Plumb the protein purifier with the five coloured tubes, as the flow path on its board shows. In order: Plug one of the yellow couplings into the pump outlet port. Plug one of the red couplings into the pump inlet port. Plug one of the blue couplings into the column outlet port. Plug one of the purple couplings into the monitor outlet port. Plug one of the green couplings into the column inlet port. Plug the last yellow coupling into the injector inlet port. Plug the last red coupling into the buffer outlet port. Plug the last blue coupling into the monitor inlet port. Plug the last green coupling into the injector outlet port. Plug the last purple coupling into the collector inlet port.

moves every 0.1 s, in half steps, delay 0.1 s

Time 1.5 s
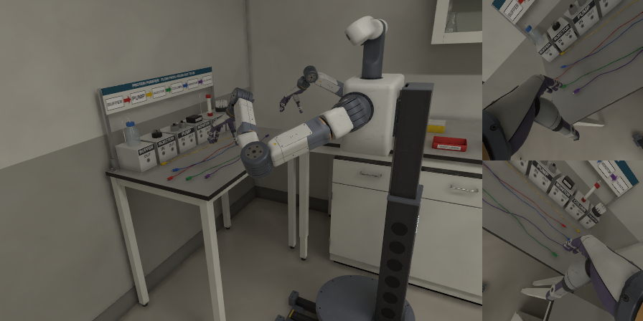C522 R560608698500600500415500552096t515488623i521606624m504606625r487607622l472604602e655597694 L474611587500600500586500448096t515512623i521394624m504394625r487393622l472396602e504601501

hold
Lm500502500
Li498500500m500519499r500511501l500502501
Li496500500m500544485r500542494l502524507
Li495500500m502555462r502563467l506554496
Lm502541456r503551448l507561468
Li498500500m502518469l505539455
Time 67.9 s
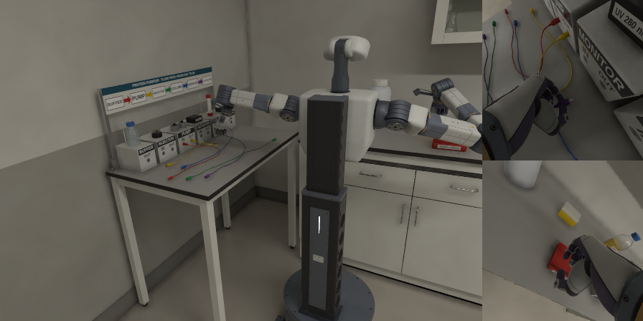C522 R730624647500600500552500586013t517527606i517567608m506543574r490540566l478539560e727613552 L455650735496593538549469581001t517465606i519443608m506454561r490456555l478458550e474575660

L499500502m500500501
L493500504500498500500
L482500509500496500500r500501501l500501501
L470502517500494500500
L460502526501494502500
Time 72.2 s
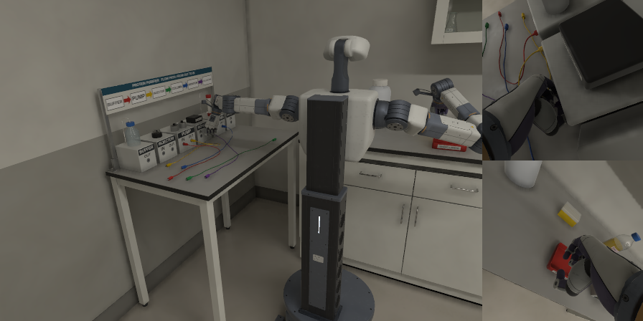C522 R730624647500600500552500586013t517527606i517567608m506543574r490540566l478539560e727613552 L439650746492592538544469584000t514463605i519443607m506455563r490457556l478458550e479588671

hold
Lt507474481
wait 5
Lt505478486i504523484
L501500498t502491495i502510495
L501502498t500501500i500499500
Lt500503500i499497500
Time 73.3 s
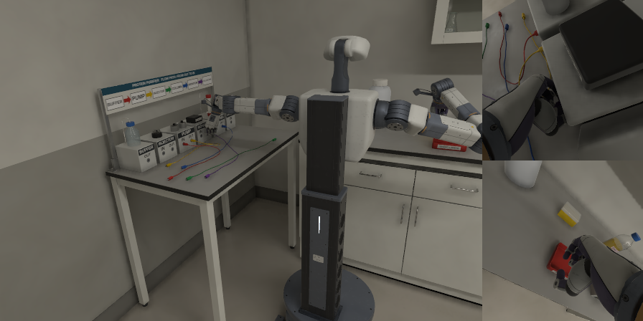C522 R730624647500600500552500586013t517527606i517567608m506543574r490540566l478539560e727613552 L439650745492592538544469585000t514464605i520442608m506455563r490457556l478458550e479589671

Lt500505500i499496499
Lt501509501i498492499m500501505r500501502l500501501
Lt503509502m500502507r500502506l501502505
L499500498t503504501m500502508r500501505l501501504
Lt502500500i499499501m500500506r500501503l501501506
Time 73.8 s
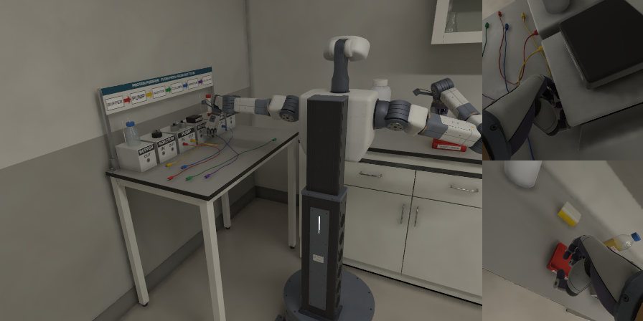C522 R730624647500600500552500586013t517527606i517567608m506543574r490540566l478539560e727613552 L439650745492592538544469584014t516474607i518433607m506457568r490459559l478460553e479588671

Lm500499504r500502504
Lt500499500m500499503l501501504
Lt500499500r500501503l500500502
L500498500r500500502
L508490493l500500501
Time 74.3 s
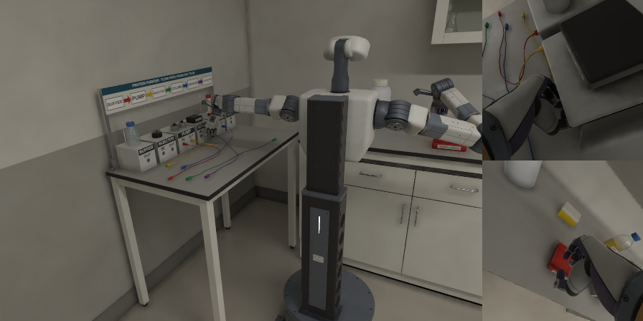C522 R730624647500600500552500586013t517527606i517567608m506543574r490540566l478539560e727613552 L439650745492592538544469584013t517473607i517433608m506456574r490461565l479461559e479588671

L518478484r500499501
L533458470
L548442457500502500500
L570434448498514501500
L586438444497530503500
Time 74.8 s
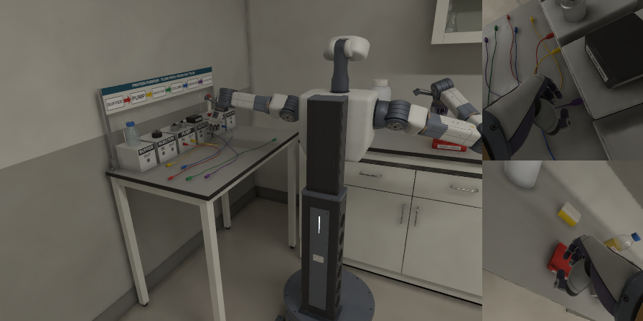C522 R730624647500600500552500586013t517527606i517567608m506543574r490540566l478539560e727613552 L446641739492592538545469584013t517473606i517433608m506456574r490460566l479461560e476579664

L594454452495546506500
L597476461493560506500e493450446
L599494474492568509500e495470462
L596502480492570509500
L598506486492568509500
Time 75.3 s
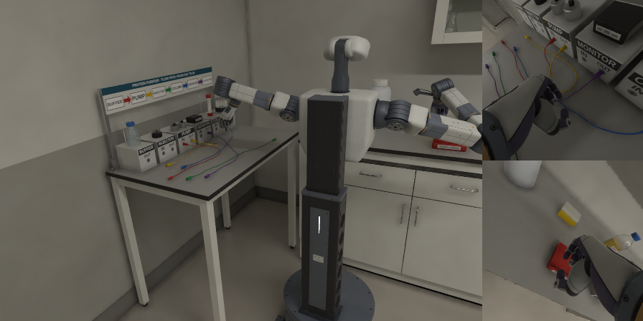C522 R730624647500600500552500586013t517527606i517567608m506543574r490540566l478539560e727613552 L469634729502594535578477558013t517473606i517433608m506456574r490460566l479461560e473563650

L600508486492568509500
L601510488495568510500
L598510486497568511500
L598510486501568510500
L598512486503568510500
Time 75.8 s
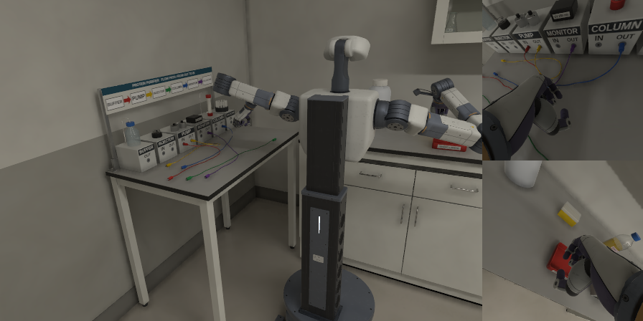C522 R730624647500600500552500586013t517527606i517567608m506543574r490540566l478539560e727613552 L493636725511596527599487507013t517473606i517433608m506456574r490460566l479461560e473559647

L599514488505568509500e498504501
L601518488505570511500
L598526486503568512500
L594532487503566512500
L590542488502554508500
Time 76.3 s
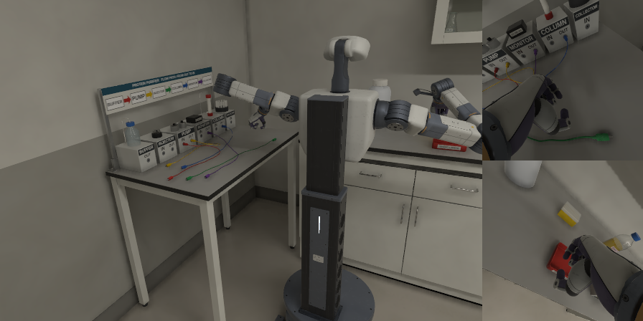C522 R730624647500600500552500586013t517527606i517567608m506543574r490540566l478539560e727613552 L517640722516596522588496452013t517473606i517433608m506456574r490460566l479461560e474560649

L584548488504540505500
L568544491502522501500
L546532493
L522518498
hold
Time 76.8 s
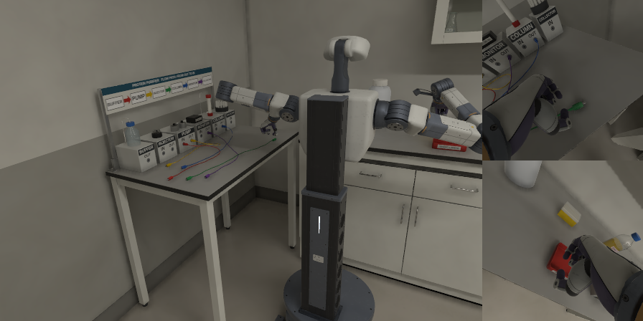C522 R730624647500600500552500586013t517527606i517567608m506543574r490540566l478539560e727613552 L534650720518597519573500432013t517473606i517433608m506456574r490460566l479461560e475570659

L500500500
hold
hold
L504508505
L510518512498498501500
L516534518498496501500
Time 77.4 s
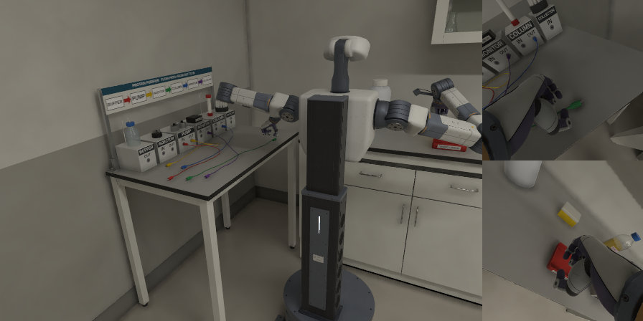C522 R730624647500600500552500586013t517527606i517567608m506543574r490540566l478539560e727613552 L534651720518596519574500432013t517473606i517433608m506456574r490460566l479461560e475572661

L521546521
L515544516
L509534508
hold
L499506498
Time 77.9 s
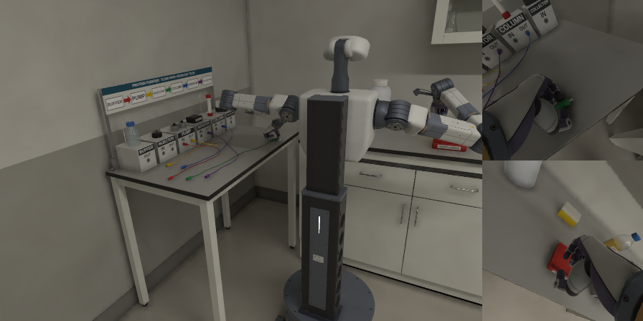C522 R730624647500600500552500586013t517527606i517567608m506543574r490540566l478539560e727613552 L538660724517597519575500434013t517473606i517433608m506456574r490460566l479461560e477583667

hold
L500502500500498500500
hold
L500500500
hold
Lt501495500i501505500
hold
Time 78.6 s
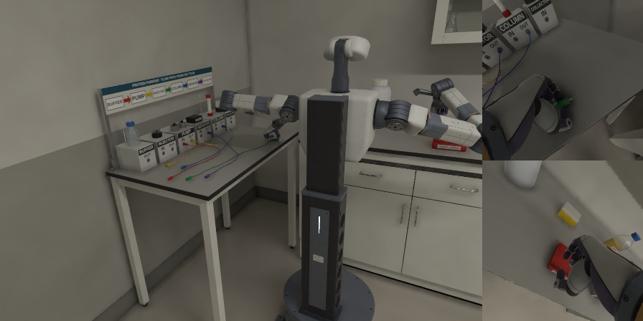C522 R730624647500600500552500586013t517527606i517567608m506543574r490540566l478539560e727613552 L538660723517597519575500434013t517473606i517433608m506456574r490460566l479461560e477583668

Lt500496500i500505500
Li501505500
Lt500499500i501505500
Lt500498500i501506500
Lt500501499i500501499
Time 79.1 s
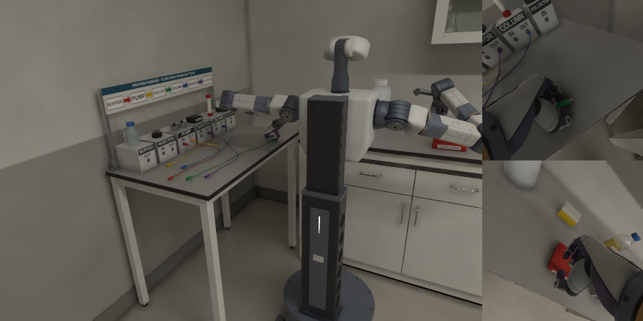C522 R730624647500600500552500586013t517527606i517567608m506543574r490540566l478539560e727613552 L538660723517597519575500434004t517468607i519441608m506456574r490460566l479461560e477583668

Lt501490494i502510493m500500498r500500499l500500499
Lt503478486i504519485m500500497r500500497l501500497
Lt504472481i505525480m500500497
L500492500m500500497r500500497
L500478500t504473482i505526481m500500497r500500497l501500497
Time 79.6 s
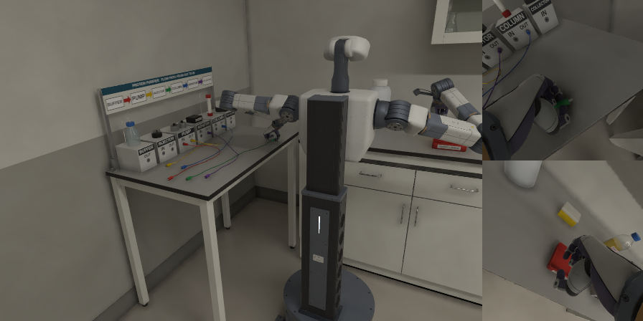C522 R730624647500600500552500586013t517527606i517567608m506543574r490540566l478539560e727613552 L538660723517597519575500434000t518465605i519443606m506456572r490460563l479461557e477583668

L500454500499496498500i506526480m500500497
L500428500499488496500m500500497r500500497
L485418506497472490500i506527479m500500497r499500497l500500498
L459424518494454485500
L432446530493442481500t505474481m500500497r500499498l500499498
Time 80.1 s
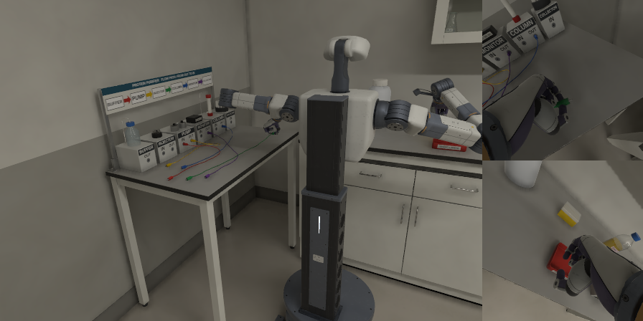C522 R730624647500600500552500586013t517527606i517567608m506543574r490540566l478539560e727613552 L537648724518596520580497441000t517464605i519442607m507456567r491460559l479461554e476579665

L416468539492438479500
L408488541492436479500e493488481
L406496542492436479500m500499498r499499499l500499499
L406498542494436479500
L406498542496436480500
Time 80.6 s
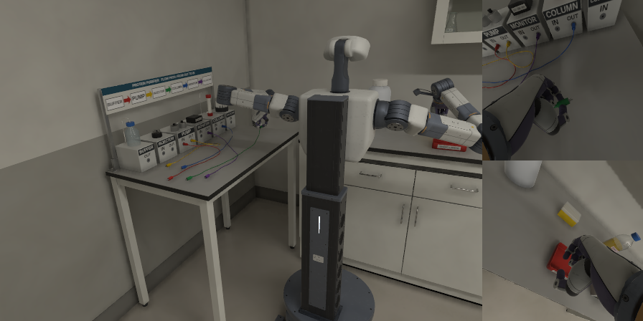C522 R730624647500600500552500586013t517527606i517567608m506543574r490540566l478539560e727613552 L518640732523594524597479488000t517464605i519442607m507456564r490459557l479459552e474574660

L405498540500436479500r500499499l500499499
L407500539507436479500
L407500539511436482500
L407504539511436482500
L411512538511436482500
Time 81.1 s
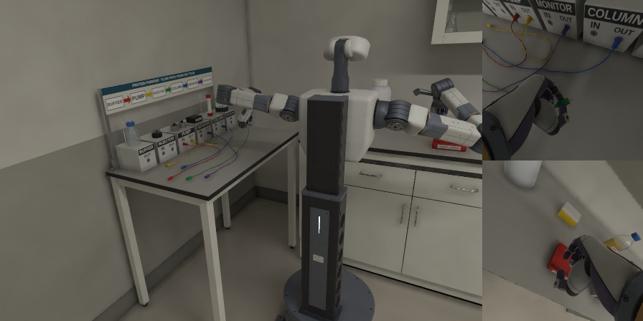C522 R730624647500600500552500586013t517527606i517567608m506543574r490540566l478539560e727613552 L495640743523589539584462538000t517464605i519442607m507455562r490458556l478458551e474574659

L413520538511436482500
L417528537512440484500
L424538532511448487500
L439538526507464490500
L456532519505482494500
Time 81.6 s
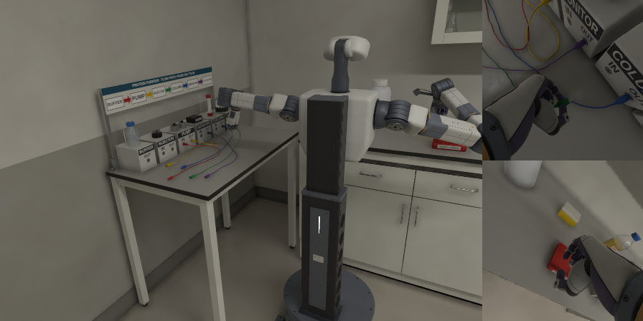C522 R730624647500600500552500586013t517527606i517567608m506543574r490540566l478539560e727613552 L474645752511582556550447568000t517464605i519442607m507455562r490458556l478458551e475578663

L474520512502494499500
hold
hold
L500498500
hold
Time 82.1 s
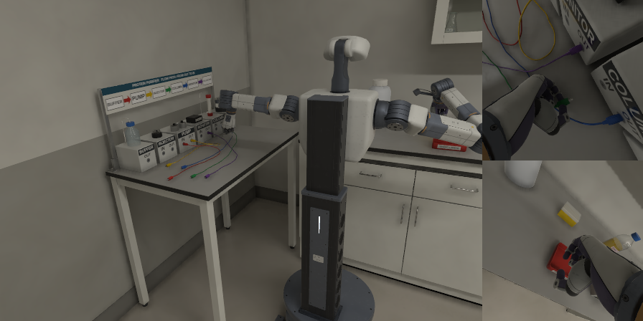C522 R730624647500600500552500586013t517527606i517567608m506543574r490540566l478539560e727613552 L468649755508581558543444571000t517464605i519442607m507455562r490458556l478458551e476581665

L498500501
L495502504
L488500508
L475500515499498498500
L465500523
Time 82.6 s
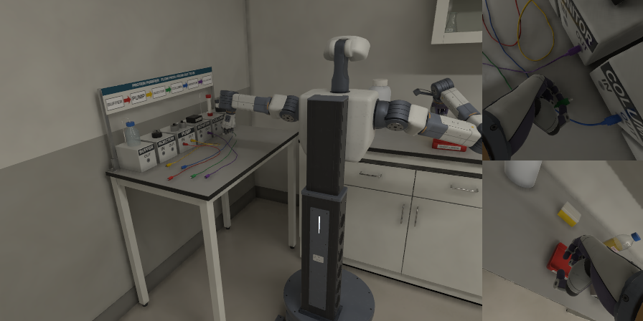C522 R730624647500600500552500586013t517527606i517567608m506543574r490540566l478539560e727613552 L466649756508581558543444571000t517464605i519442607m507455562r490458556l478458551e476582666

L455500530
L451500531500498500500
L456500527
L468502520500498500500
L479500512
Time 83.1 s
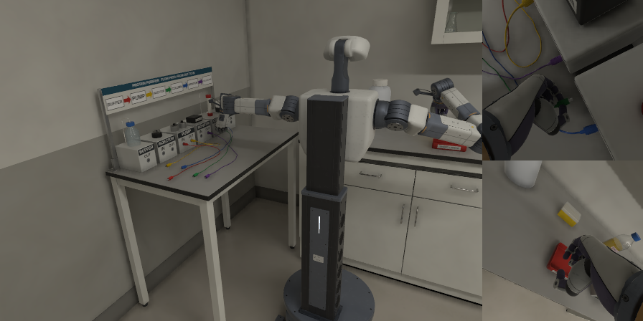C522 R730624647500600500552500586013t517527606i517567608m506543574r490540566l478539560e727613552 L456649762509581558541444572000t517464605i519442607m507455562r490458556l478458551e480590673

L486500508
L488498508500498500500
L489500505498494499500
L487500506497490497500
L485500506496488495500
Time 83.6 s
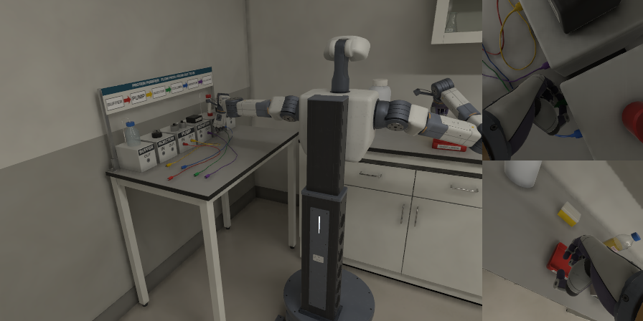C522 R730624647500600500552500586013t517527606i517567608m506543574r490540566l478539560e727613552 L453649764508581558540444573000t517464605i519442607m507455562r490458556l478458551e484594677

L479500508496486493500
L478502509496486493500
L476504511496488495500
L476504509497492497500
L483504507e556470548
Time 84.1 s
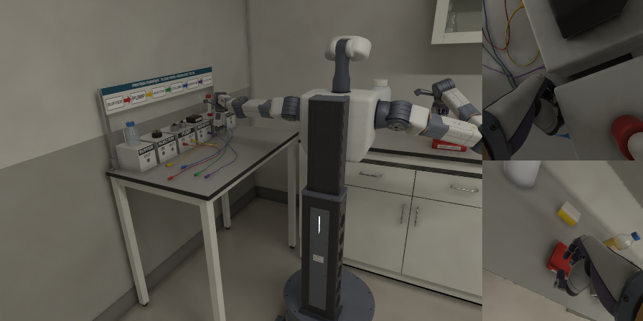C522 R731624646500600500552500586013t517527606i517567608m506543574r490540566l478539560e727613552 L451649766507583556529445578000t514463605i518442608m507455562r490458556l478458551e493597687

L487500506e539472533
L487504504e516488512
L486506502e498500499
hold
hold
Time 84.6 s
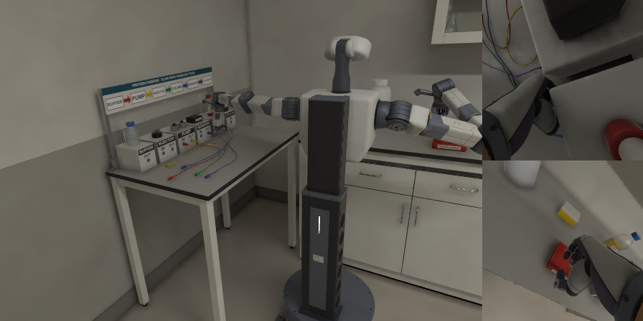C522 R731624646500600500552500586013t517527606i517567608m506543574r490540566l478539560e727613552 L450649766507583555527445579000t512462605i518441608m507455562r490458556l478458551e501593693

hold
L486510502503504503500e460524468
L489506499504510507500
L491504496505516509500
L494504495504516507500
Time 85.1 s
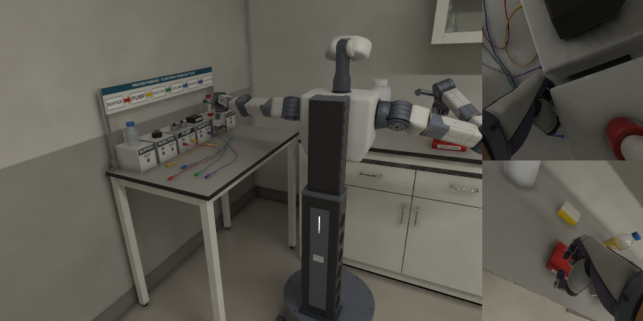C522 R731624646500600500552500586013t517527606i517567608m506543574r490540566l478539560e727613552 L450649766506582556530445578000t513462605i518441608m507455562r490458556l478458551e494597688

L500504494506516507500
L504504493504512505500
hold
hold
Lt505474480r500499500
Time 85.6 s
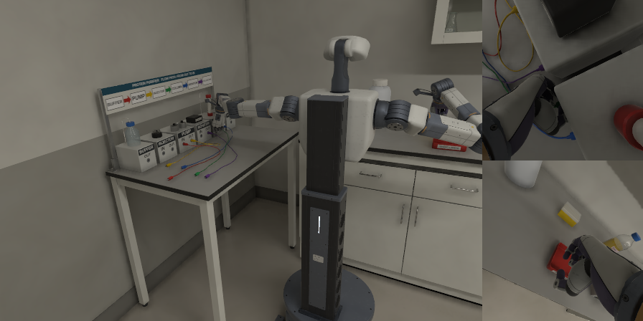C522 R730624647500600500552500586013t517527606i517567608m506543574r490540566l478539560e727613552 L451649766508581558541444572000t516464605i519442607m507455562r490458556l478458551e485595678

hold
L500500500500500500500
hold
hold
hold
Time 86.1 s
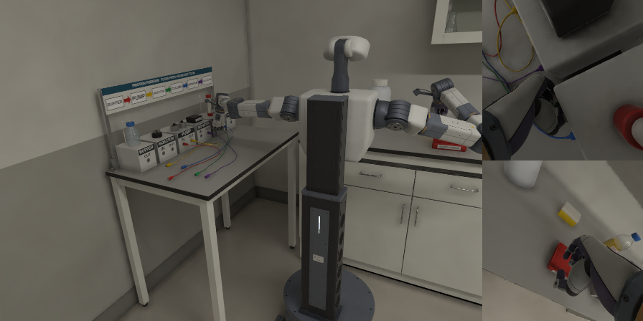C522 R730624647500600500552500586013t517527606i517567608m506543574r490540566l478539560e727613552 L451649766508581558541444572000t516463605i519442607m507455562r490457556l478458551e485596679

L500500500
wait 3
Lt505475482i506526480
L502500499t502487492i502514492
L503502497t500501500i500501500
Lt500502500i499498500
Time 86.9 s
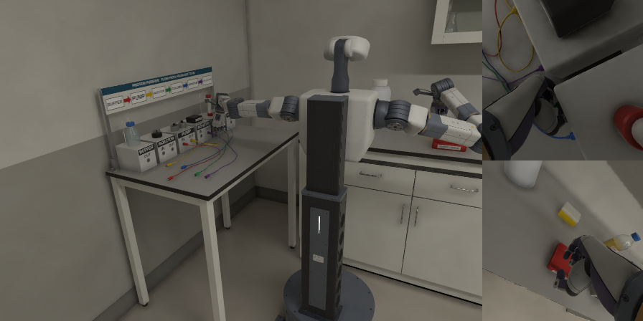C522 R730624647500600500552500586013t517527606i517567608m506543574r490540566l478539560e727613552 L451649765508581558541445573000t516464605i521442608m507455562r490457556l478458551e485596679

L502502499500502500500t500504500i498496500
Lt500508501i499492499m500501503r500501502l500501502
Lt500509502i498492499m500501506r500501504l500501503
Lt501505501i499496500l501502506
Lt501501500m500500506r500501507l500501504
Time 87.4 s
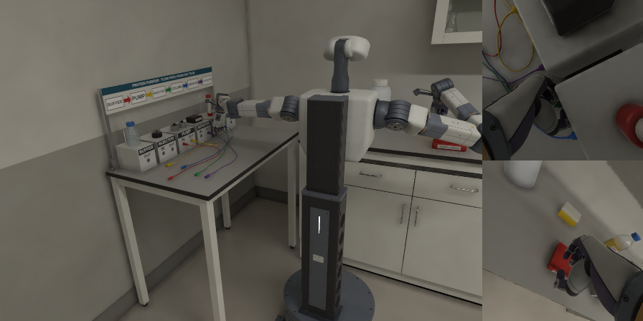C522 R730624647500600500552500586013t517527606i517567608m506543574r490540566l478539560e727613552 L451650765508581558541445572014t516473607i518433607m507456567r490458559l478459553e485595678

Lm500500506r500501505l500500503
L498500501r500501505l500500502
Lm500500503r500500502
L500500500
L506494492r500500501l500500501
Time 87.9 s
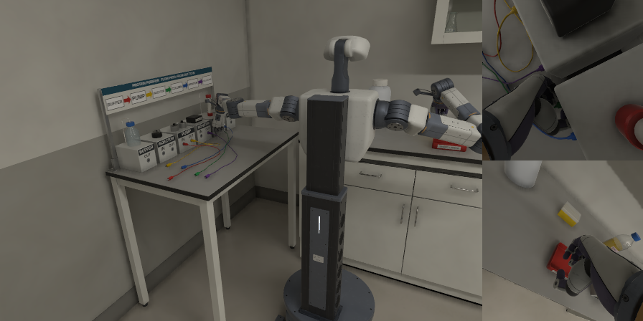C522 R730624647500600500552500586013t517527606i517567608m506543574r490540566l478539560e727613552 L451650765508581558541444572013t517473607i518433608m507456574r490459566l478460558e485595678

L511484482
L524466466
L540446451l501501501
L564434440498508501500
L590430436495520504500
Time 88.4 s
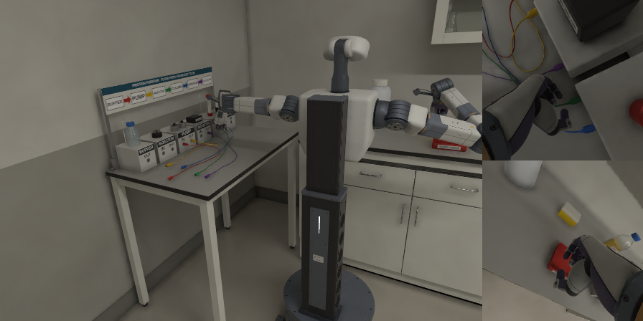C522 R730624647500600500552500586013t517527606i517567608m506543574r490540566l478539560e727613552 L457642759508581558542445572013t517473607i518433608m507456574r490460566l479461559e479587670

L603434437488538508500
L605436438482554511500
L601438438479564514500e491460461
L596438435479568514500
L595434431479570514500
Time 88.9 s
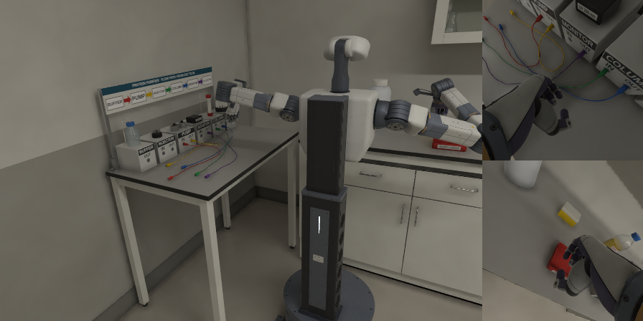C522 R730624647500600500552500586013t517527606i517567608m506543574r490540566l478539560e727613552 L481627743519588543571457557013t517473607i518433608m507456574r490460566l479461559e474569657

L593434432479568514500
L595434431482568518500
L595434431489566520500e509452472
L595434431494568523500e519426463
L596434429497568524500e523424464
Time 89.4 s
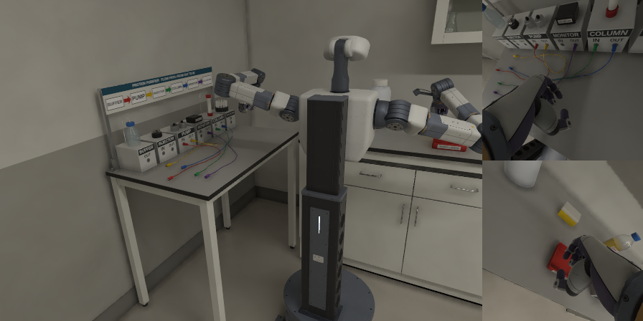C522 R730624647500600500552500586013t517527606i517567608m506543574r490540566l478539560e727613552 L504612725522596519596475514013t517473607i518433608m507456574r490460566l479461559e474561650

L598434428499568525500e529420463
L598434428499568525500e529430464
L591440434498562521500e526446474
L584444438497556520500
L567454451499540513500
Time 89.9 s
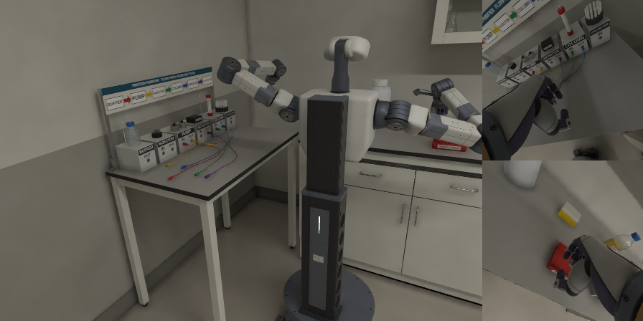C522 R730624647500600500552500586013t517527606i517567608m506543574r490540566l478539560e727613552 L526597707508599509592496462013t517473607i518433608m507456574r490460566l479461559e480543642

L548466465500522506500
L528480481499508502500
L512492492
L504498499499502498500
hold
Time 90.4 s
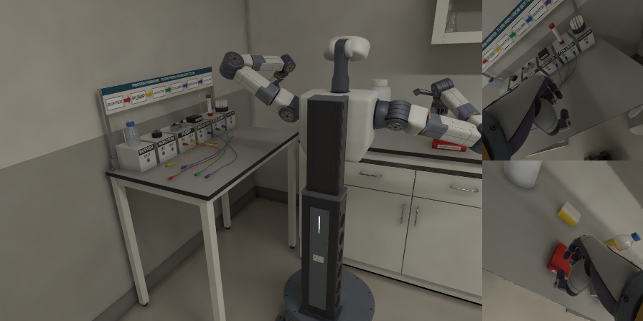C522 R730624647500600500552500586013t517527606i517567608m506543574r490540566l478539560e727613552 L534591701504600507586500449013t517473607i518433608m507456574r490460566l479461559e484538641

hold
hold
B500500503
B500500506
B500500511
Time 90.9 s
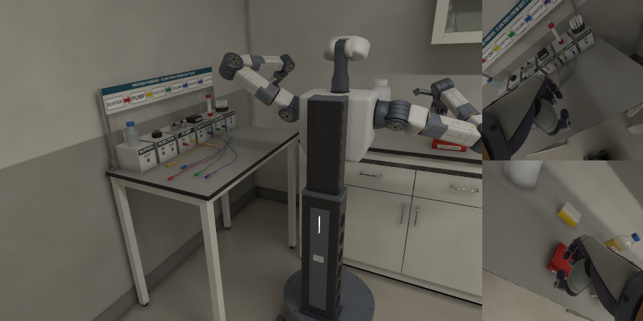C522 R730624647500600500551500586013t517527606i517567608m506543574r490540566l478539560e727613553 L534591701505600507586500449013t517473607i518433608m507456574r490460566l479461559e483538640

B500500515
B500500520
B500500524
B500500528
B500500533
